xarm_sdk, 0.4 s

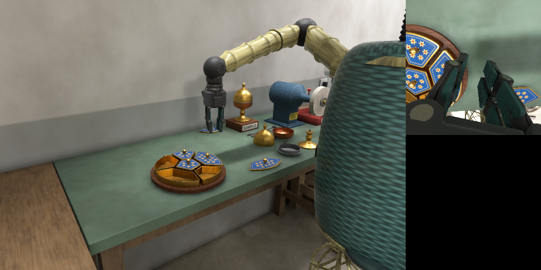R 614 -180 144, -1 0 -100, -71 -70 0, 28. Base. Camera 95 759 499, 49 -80 -34, -85 -52 -1
arm.set_servo_cartesian([614.2, -179.5, 144.2, 179.8, 0.4, -45.6])
arm.set_gripper_position(209)
base.move(0.0, 0.0, 0.0)

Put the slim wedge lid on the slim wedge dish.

arm.set_servo_cartesian([612.2, -180.4, 145.3, 179.9, 0.4, -45.6])
base.move(0.3, 0.0, -11.7)
